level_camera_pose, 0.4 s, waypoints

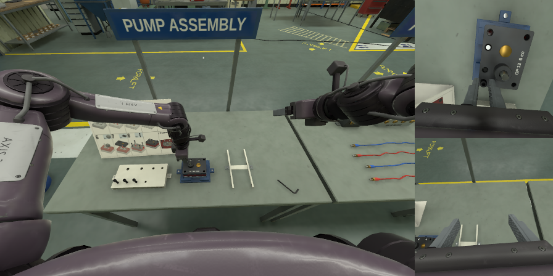R 280 308 357, -8 71 70, 99 0 12, 92. L -108 590 340, 0 100 0, 6 0 -100, 18. Base. Camera 675, 0 78 62, 100 0 0
R570577339492571570599500512092 L473647335500600500506500400018 B500500500

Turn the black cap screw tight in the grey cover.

L473648335499600500582501443018
